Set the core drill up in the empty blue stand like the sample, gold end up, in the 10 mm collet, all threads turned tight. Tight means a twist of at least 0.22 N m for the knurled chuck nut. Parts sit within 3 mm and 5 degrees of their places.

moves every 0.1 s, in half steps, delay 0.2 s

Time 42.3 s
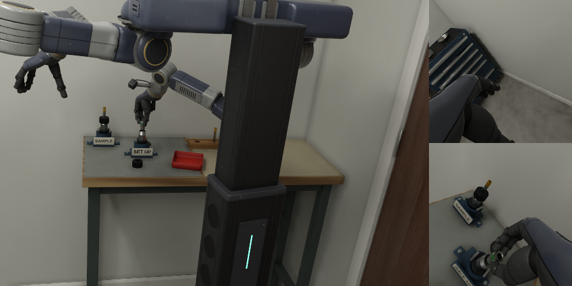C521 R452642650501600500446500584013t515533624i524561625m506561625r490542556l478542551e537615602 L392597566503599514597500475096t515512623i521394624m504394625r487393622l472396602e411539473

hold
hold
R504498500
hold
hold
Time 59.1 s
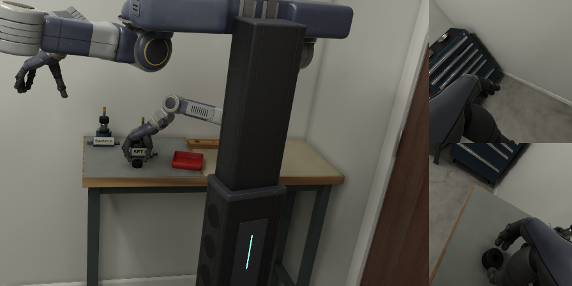C521 R452668623500600500400500501037t515522624i524574626m506574625r490541566l479539559e549620595 L392596566503599514597500475096t515512623i521394624m504394625r487393622l472396602e411539473

Rt500504500i500494500m500495500
Rt500499500i500499500m500495500
Rt500507499i500496499m500497499r500500499l501500499
Rt501516496i499493498m500495498r500500497l501500497
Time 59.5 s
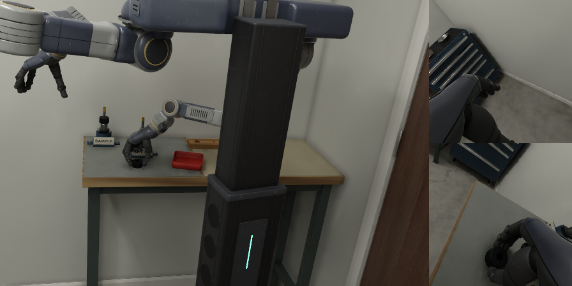C521 R452670623500600500400500501031t515523625i524569626m506569626r490541566l478539560e549621594 L392596566503599514597500475096t515512623i521394624m504394625r487393622l472396602e411539473

R504496500t502524493i499490497m500492496
R504474500t502522494r500500497l501500497
R503450501500496500500t502522494i498488497m499489496r500500497l501500497
R501428502500484500500t502521494r500500497
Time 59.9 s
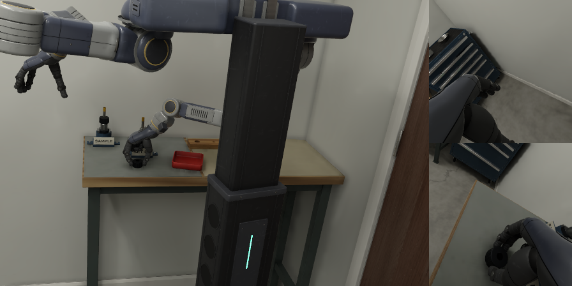C521 R453670623500600500400500501028t515525624i524568625m506569625r490540564l479539557e549621594 L392597566503599514597500475096t515512623i521394624m504394625r487393622l472396602e411539473

R502416503500472500500r500500497l500500498
R502414508500466500500m500490497r500500497l500500498e482474552
R502416511500464500500
R501418518500464500500r500501497l500501498
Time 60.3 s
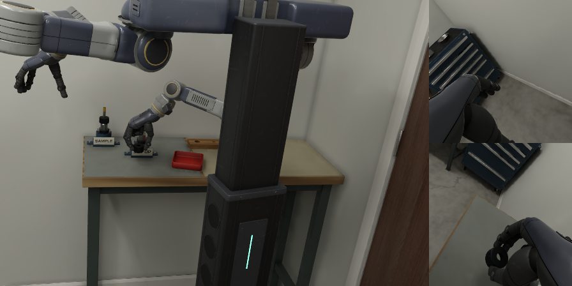C521 R452654624500600500401500486028t515525624i524568625m506568625r490540560l479539554e547619599 L392596566503599514597500475096t515512623i521394624m504394625r487393622l472396602e411539473

R502422522498464501500
R501434537498464501500
R500446554500464500500
R502470569500464500500r499501499l500501499
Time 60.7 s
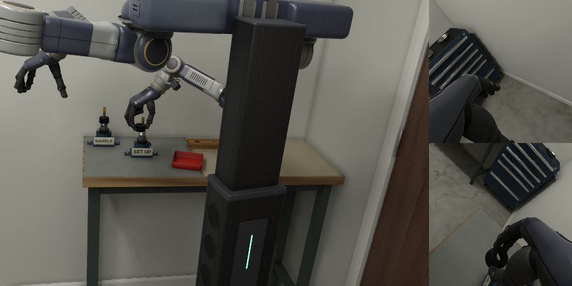C521 R452636629500600500409500459028t515525624i524568625m506568625r490541557l479540552e542611611 L392597566503599514597500475096t515512623i521394624m504394625r487393622l472396602e411539473

R501492576500466500500
R502502569500478500500
R501502553500488500500
R503502528
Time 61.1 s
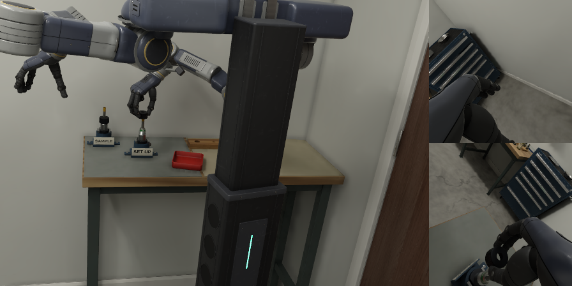C521 R452631645500600500423500437028t515525624i524568625m506568625r490542556l478541551e534597623 L392597566503599514597500475096t515512623i521394624m504394625r487393622l472396602e411539473

hold
hold
hold
hold
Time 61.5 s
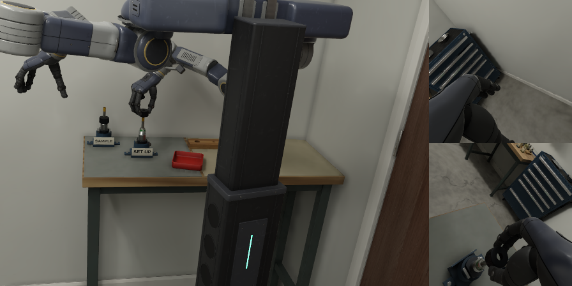C521 R452632650500600500425500434028t515525624i524568625m506568625r490542556l478541551e530591626 L392597566503599514597500475096t515512623i521394624m504394625r487393622l472396602e412539473

R503500501
R503502501
R503506501
R502508499
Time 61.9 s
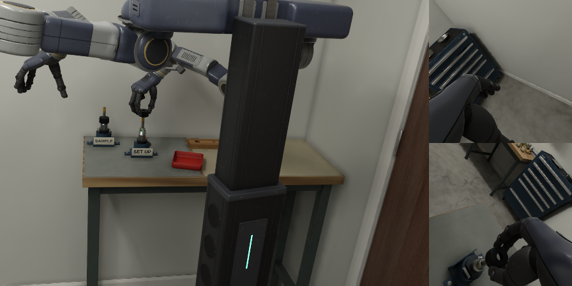C521 R452632650500600500425500434028t515525624i524568625m506568625r490542556l478541551e530591626 L392597566503599514597500475096t515512623i521394624m504394625r487393622l472396602e412539473

R503508498
R503508498
R503510498
R503510498
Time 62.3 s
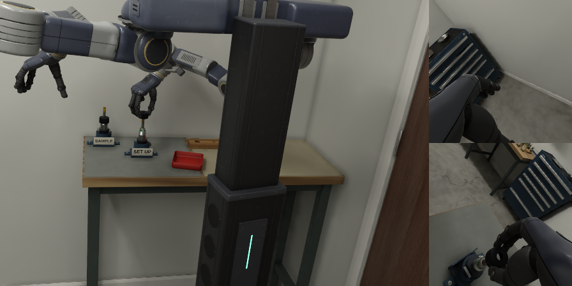C521 R452634650500600500425500434028t515525624i524568625m506568625r490542556l478541551e530592625 L392597566503599514597500475096t515512623i521394624m504394625r487393622l472396602e412539473

R503508498
R502508499
R502510499
R503508498
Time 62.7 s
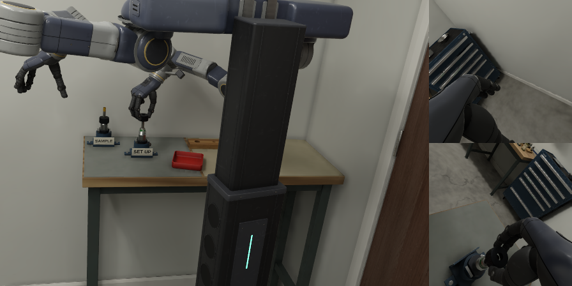C521 R452637650500600500425500434028t515525624i524568625m506568625r490542556l478541551e530592625 L392597566503599514597500475096t515512623i521394624m504394625r487393622l472396602e412539473

R503508498
R504508500
R503510498
R502510499
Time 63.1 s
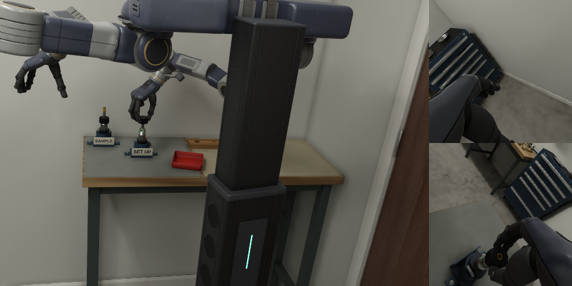C521 R452639650500600500425500434028t515525624i524568625m506568625r490542556l478541551e530593624 L392597566503599514597500475096t515512623i521394624m504394625r487393622l472396602e412539473

R502508499
R503506501
R503508498
R503508498
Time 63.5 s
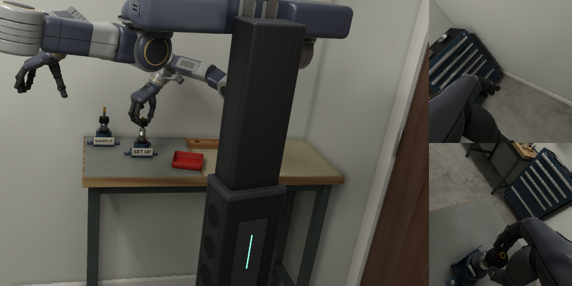C521 R452641650500600500425500434028t515525624i524568625m506568625r490542556l478541551e529593624 L392597566503599514597500475096t515512623i521394624m504394625r487393622l472396602e412539473

R503510498
R503510498
R503508498
R503508501
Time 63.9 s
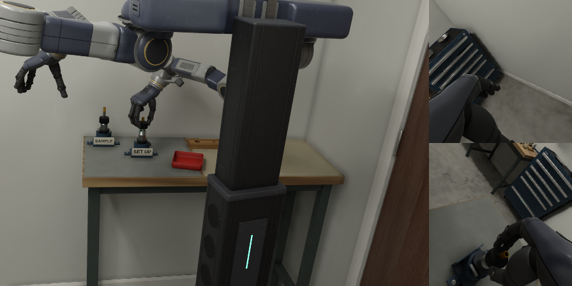C521 R452644650500600500425500434028t515525624i524568625m506568625r490542556l478541551e529593624 L392597566503599514597500475096t515512623i521394624m504394625r487393622l472396602e412539473

R503508501
R502508499
R503508498
R503508498
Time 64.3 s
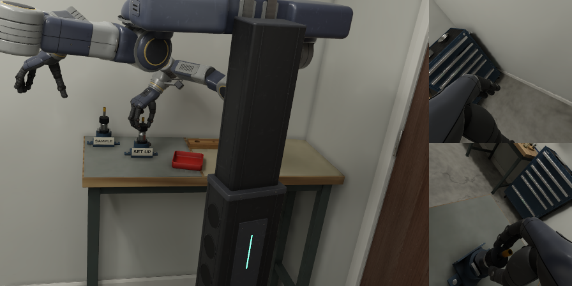C521 R452646651500600500425500434028t515525624i524568625m506568625r490542556l478541551e529593623 L392597566503599514597500475096t515512623i521394624m504394625r487393622l472396602e412539473

R503504498
hold
hold
R503500498500526500500
R502500499500554500500
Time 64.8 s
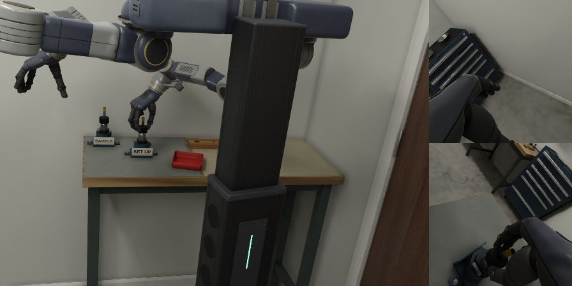C521 R452648650500600500425500434028t515525624i524568625m506568625r490542556l478541551e529594623 L392596566503599514597500475096t515512623i521394624m504394625r487393622l472396602e412539473

R504502500500578500500
R504502500502596499500e559564455
R502502499502600499500
R502502499501600502500
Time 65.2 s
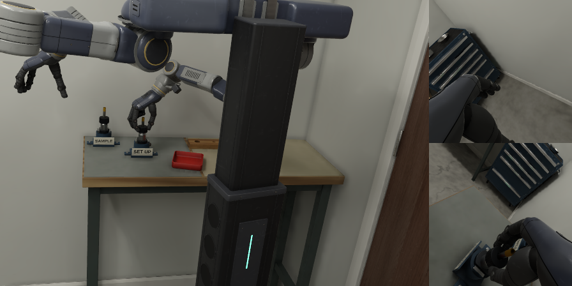C521 R452648650500600500406500465028t514525624i524568625m506568625r490542556l478541551e537603618 L392596566503599514597500475096t515512623i521394624m504394625r487393622l472396602e412539473

R503502501501600502500t504521494m500490496r500501499l500501500
R503502501500598500500
R503502501500600500500
R503502501502604499500
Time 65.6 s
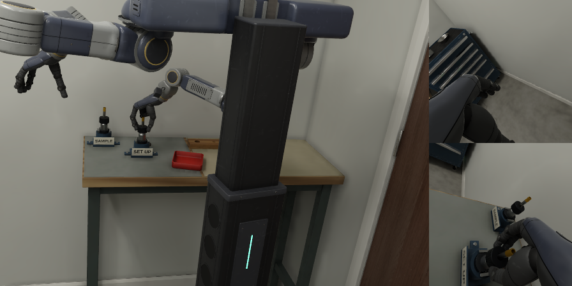C521 R452648650500600500408500540028t514525624i524568625m506568625r490542556l478542551e544614607 L392596566503599514597500475096t515512623i521394624m504394625r487393622l472396602e411539473

R501500502502604499500
R501500502502604499500
R501500502502604499500
R504500502502604499500
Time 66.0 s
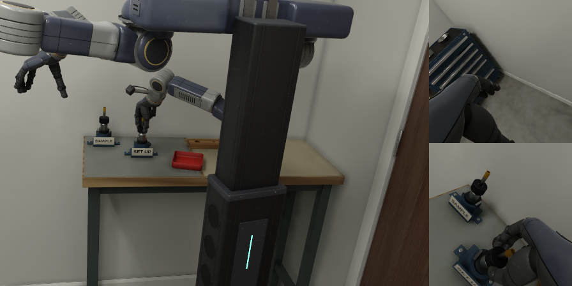C521 R452648650499600499462500592028t515524624i524568625m506567625r490543556l478542551e536614602 L392596566503599514597500475096t515512623i521394624m504394625r487393622l472396602e411539473

R504500502499598498500
R503500501499590498500i499491497m500492497
R503500501502564499500t502510498i499496499m500496499
R504500500502528499500t501500500i500501500m500499500
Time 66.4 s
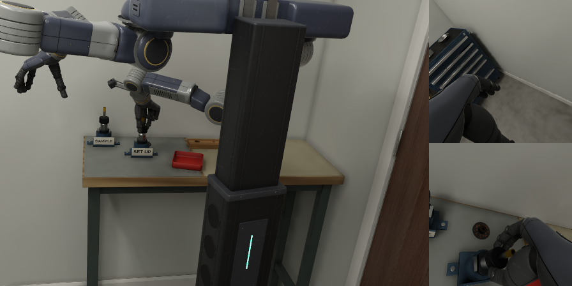C521 R452648651499600500537501593028t514524624i523567625m506567625r490543556l478542551e517604601 L392597566503599514597500475096t515512623i521394624m504394625r487393622l472396602e411539473

R504500500t501498500i500502500m500501500
Rt501498500i500502500m500502500
Ri500502500
hold
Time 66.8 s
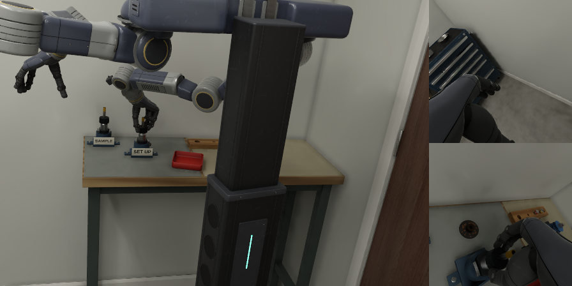C521 R452648651500600500562500578032t513521624i524568625m506568625r490543556l478542551e509596601 L392597566503599514597500475096t515512623i521394624m504394625r487393622l472396602e411539473

R502498499500478500500t501496500i500506500m500505500r500499502l500499501
R502498499500442500500m500505500r500498506l501498505
R506500499500416500500t501498500m500505500r500499504l501497505e582566509
R506498499498404501500r500498504l500499504
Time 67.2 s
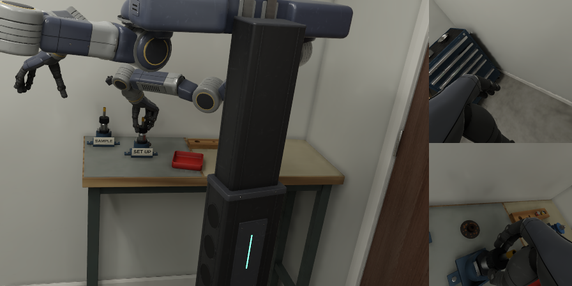C521 R451648651500600500556500583036t514520624i524571625m506571625r490542556l478542551e511598601 L392597566503599514597500475096t515512623i521394624m504394625r487393622l472396602e411539473

R503498498498400501500r500499505l500500503
R502498499500398500500
R502500499500398500500r500501503
R502500499500400500500l501500501
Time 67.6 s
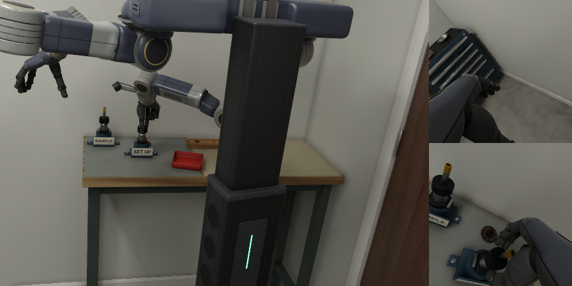C521 R452648651500600499490501599043t515518624i524575625m506576625r490540562l478540557e530611602 L392596566503599514597500475096t515512623i521394624m504394625r487393622l472396602e411539473

R502498499501400502500r500500501
R503498498499402503500l500500501
R503498501498402501500l500499501
R503498501500400500500
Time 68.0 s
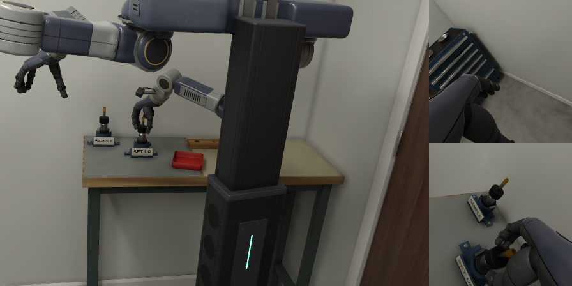C521 R452648650501600500423500564043t515518624i524575625m506576625r490540565l479540558e542615603 L392597566504599514597500475096t515512623i521394624m504394625r487393622l472396602e411539473

R503498501500398500500t500502500
R503498501497398499500t500508499i500496499m500496499r500500499l501500499
R502498499497404499500t500505500i500496500m500496500r500501500l501500500
R502496499498416501500t500504500i500496500m500496500
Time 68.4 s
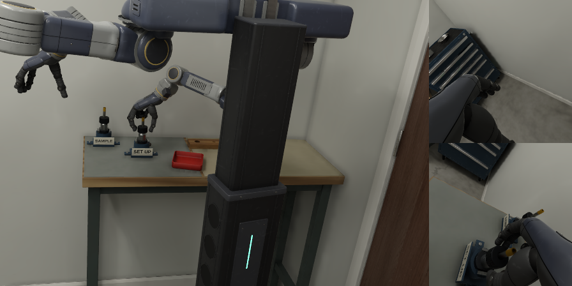C521 R452648650501600501400501493042t515518624i524575625m506576625r490540566l478539559e542609614 L392596566503599514597500475096t515512623i521394624m504394625r487393622l472396602e411539473

R503496498499440503500t500502501i500497501m500497501r500500501l500500501
R503496498499472503500t500503500i500496500m500496500
R503498498500492500500t500498500i500501500m500496500
R503498498t500501500i500499500m500499500
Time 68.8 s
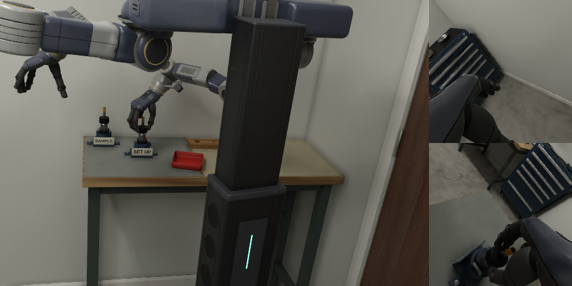C521 R452648651500600500423500437033t515523624i524571625m506571625r490540566l479539559e530594623 L392597566504599514597500475096t515512623i521394624m504394625r487393622l472396602e412539473

Rt501509498i500495499m500497499r500500499l500500499
R504498500500512500500t501518496i499491498m500493497r500500497l500500497
R504498500500538500500t502521494i499489497m500490496l501500497
R503500498500564500500t502524493i498488497m500489496r500500497
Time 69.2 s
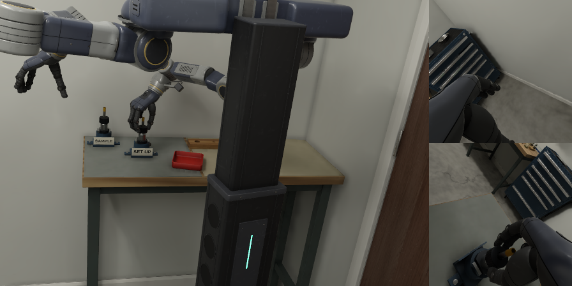C521 R452648650500600500425500434031t515523624i524570625m506570625r490540566l479539559e529593623 L392596566503599514597500475096t515512623i521394624m504394625r487393622l472396602e412539473

R503500498500586500500t503524493i498488497r500500497l501501497e562566463
R503498498500598500500t504525492i498487497m499488496r500500497
R502498499500600500500t505528490i498485496m499486495r500500497
R502500499500598500500t505532488i498483495m499484494r500500497l500500498
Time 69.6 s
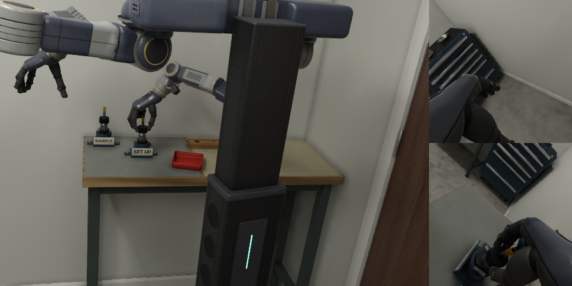C521 R452648651500600500404500473028t514526624i524569625m506569625r490540562l479539556e539605618 L392596566503599514597500475096t515512623i521394624m504394625r487393622l472396602e412539473

R502498499500598500500m500485494l500500498
R502498499502598499500r500501497l500500498
R500500500502600499500i497483495l500501498
R500500500502604499500
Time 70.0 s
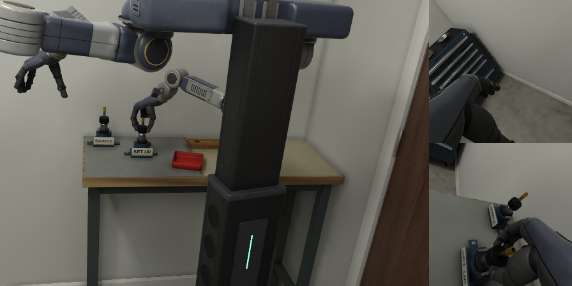C521 R452648650500600499412500547027t514526624i524569625m506568625r490540559l479540553e544614607 L392596566503599514597500475096t515512623i521394624m504394625r487393622l472396602e411539473

R500498500502604499500
R501498502500604500500t506532488r499501499l500501499
R501498502500604500500
R501500502501602497500
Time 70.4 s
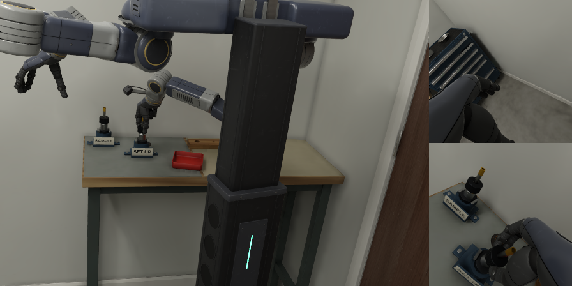C521 R452648650500600500469500595028t514526624i524569625m506568625r490541557l479541551e535613602 L392596566503599514597500475096t515512623i521394624m504394625r487393622l472396602e411539473

R501500502501594497500r500502499
R503500501501582497500t504525492i498487497m500490497r500501500
R504498500499550498500t502509498i499496499m500496499
R504498500499518498500t501499500i500501500m500501500r500499500
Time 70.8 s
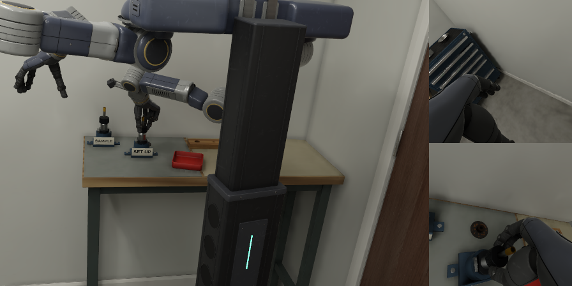C521 R452648650499600500543500590028t514525624i524569625m506568625r490542556l478542550e515602601 L392596566503599514597500475096t515512623i521394624m504394625r487393622l472396602e411539473

Rt501498500i500502500m500502500r500499500
Rt501498500i500504500m500503500
Ri500502500
R502500496500498500500t501496500i500504500m500504500r500500501l500499501
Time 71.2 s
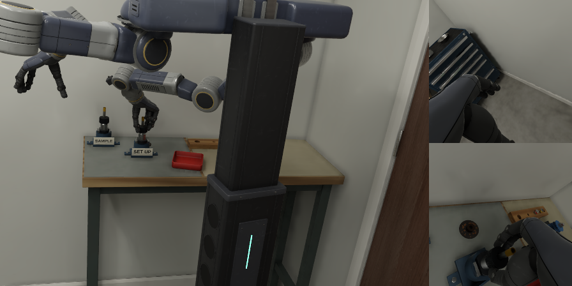C521 R452648651500600500562500578032t513522624i524570625m506569625r490542556l478542550e509596601 L392597566503599514597500475096t515512623i521394624m504394625r487393622l472396602e411539473

R501500497500488500500t502496500m500504500r500498503l501497503
R503498498500476500500i500503500r500499506l501498505
R505498497500472500500t501499500m500502500
R504500500500472500500t500501500r500500503l500500505
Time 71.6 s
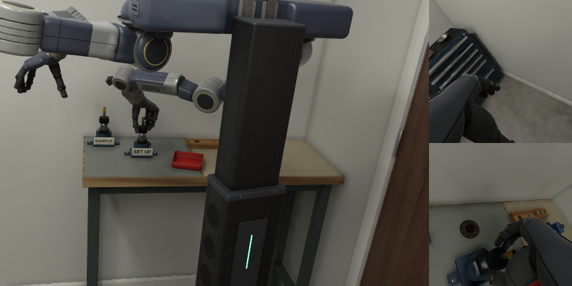C521 R452648651500600501559500581040t514518624i524574625m506573625r490541557l478540552e510597601 L392597566503599514597500475096t515512623i521394624m504394625r487393622l472396602e411539473

R504500500500472500500r500500502
R502498499500472500500r500500502e528518509
R502498499498452501500r500500502l500500502
R503500501498422501500r500500502
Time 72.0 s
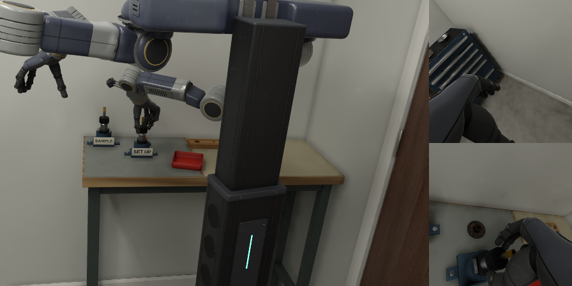C521 R452648651500600501540499592043t515518624i524575625m506575625r490540563l478539558e516603601 L392596566503599514597500475096t515512623i521394624m504394625r487393622l472396602e411539473

R504500500500404500500r500500502
R503498498500400500500
R503498498500398500500
R502500499500398500500
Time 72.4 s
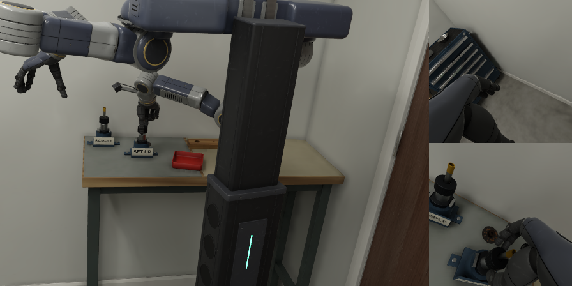C521 R452648651500600500487500599042t515518624i524575625m506575625r490540565l478539559e530612602 L392597566504599514597500475096t515512623i521394624m504394625r487393622l472396602e411539473

R502500499500400500500
R503498501498402501500
R503498501498402501500
R503500501498400501500
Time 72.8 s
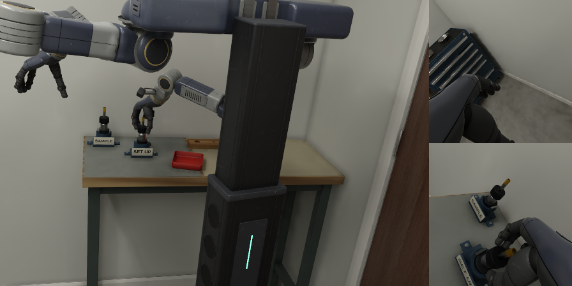C521 R452649650501600500422501562042t515518624i524575625m506575625r490540566l478539560e542615604 L392596566503599514597500475096t515512623i521394624m504394625r487393622l472396602e411539473

R503500501498398501500t500503500i500499500m500499500
R503498501498398501500t501512498i500495499m500495499r500500499l501500499
R502496499498404501500t500505500i500495500m500496500r500500501l501500500
R502496499498416501500t500504500i500496500m500496500
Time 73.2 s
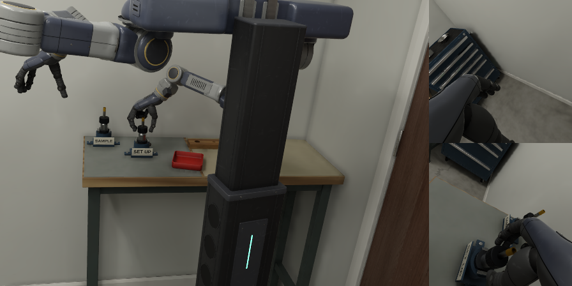C521 R452649651501600500400501491042t515518624i524575625m506575625r490540566l478539560e541608615 L392596566503599514597500475096t515512623i521394624m504394625r487393622l472396602e411539473

R501496497498442501500t499497501i500502501m500496501r500500501
R502496496500474500500i500502500
Rm500495500
Rt500507499i500496499m500497499
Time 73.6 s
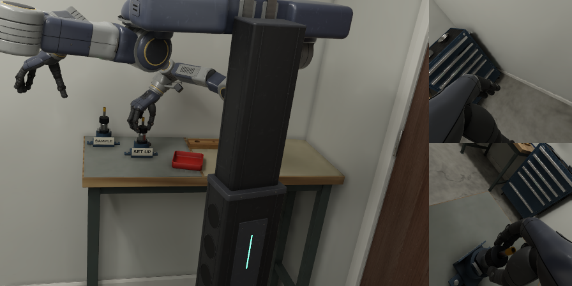C521 R452648651500600499424500435033t516523624i524572625m506570625r490540566l479539559e529593623 L392597566503599514597500475096t515512623i521394624m504394625r487393622l472396602e412539473

Rt501518496i499490498m500493497r500500497l500500498
hold
R503500498500504500500t502518495i499492498m500490496r500500497l501500497
R503498498501526502500t502521494i499491498m500489496r500500497
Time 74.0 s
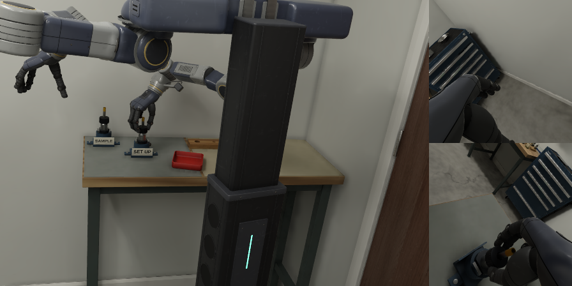C521 R452648651500600500426500433030t515524624i524570625m506568625r490540566l479539559e528593624 L392596566503599514597500475096t515512623i521394624m504394625r487393622l472396602e412539473

R503498498501554502500t502522493i499490498m500488495r500500497l501500498e554550484
R504500500500578500500r500500497l500500498
R504500500500594500500r500500497l500500498
R503500498500600500500t503525492i498488497m499486495l500500498
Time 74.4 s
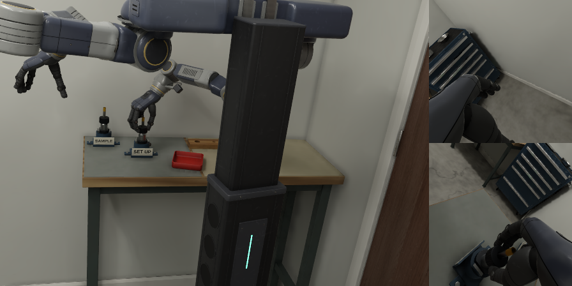C521 R452648651500600500413500450028t515525624i524569625m506568625r490540562l479539556e535599622 L392597566504599514597500475096t515512623i521394624m504394625r487393622l472396602e412539473

R502500499500600500500t504529489i498486496m499484493r500501497l500501498
R502500499500600500500t504531488i498485496m499483493l500501498
R502500499500598500500
R502500499500600500500r499501499l500501499
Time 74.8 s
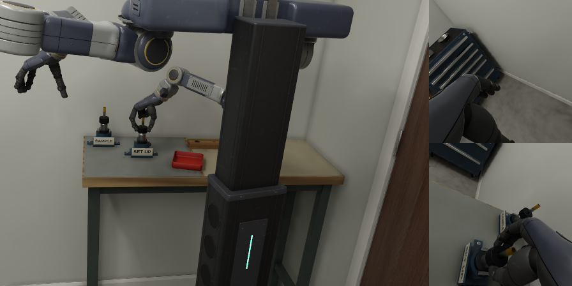C521 R452648650500600500402500521028t515526624i524569625m506568625r491540559l479540553e545611611 L392596566503599514597500475096t515512623i521394624m504394625r487393622l472396602e411539473

R500500500502602499500
R501500502502604499500
R501498502501604497500r500501499l500501499
R501498502499604498500
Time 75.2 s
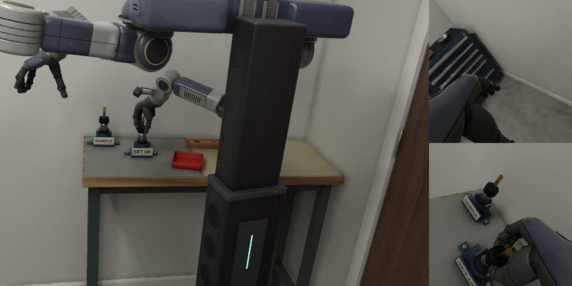C521 R452649650500600500444500583027t515526624i524569625m506568625r490541557l478541552e540615603 L392596566503599514597500475096t515512623i521394624m504394625r487393622l472396602e411539473

R501500502500604500500
R503500501501598497500
R503500501501590497500t505531489i498487496m500486494r500501500
R504498500499564498500t502515497i499494499m500493498
